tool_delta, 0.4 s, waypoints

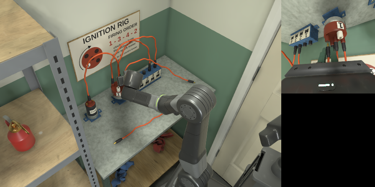R -70 935 939, -21 69 69, -95 1 -30, 14. Camera 1099, 1 74 67, 100 -1 0

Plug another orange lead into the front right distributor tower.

R511499508499495499487
